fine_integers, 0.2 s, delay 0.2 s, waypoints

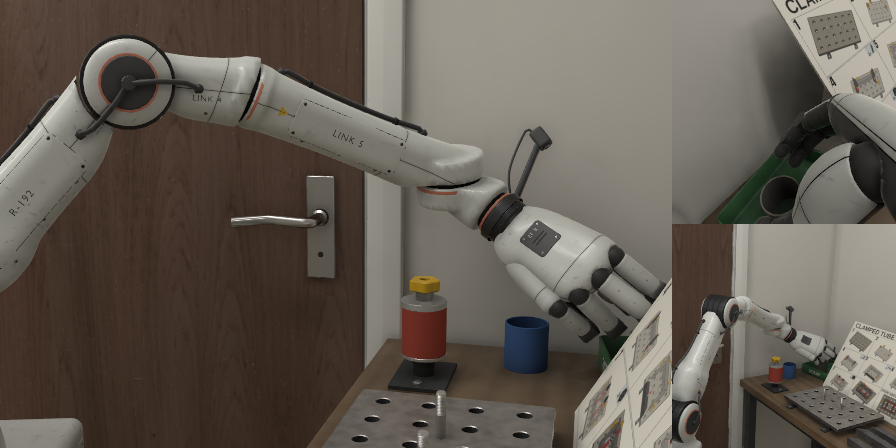R 893 29 90, 74 11 -66, 14 -99 -1, 72, tips 21 19 177, 34 113 178, 9 113 178, -14 57 96, -30 55 85. Camera 457 -957 388, 6 98 -18, 100 -7 -1
89331,2926,9033,-28016,-1877,-12557,7248,2111,1915,17659,3412,11261,17791,945,11324,17757,-1425,5696,9574,-3018,5529,8467

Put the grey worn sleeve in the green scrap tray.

86399,5390,13608,-27320,-917,-10175,7138,2107,1883,17656,3407,11232,17790,937,11256,17752,-1427,5689,9429,-2978,5527,8472
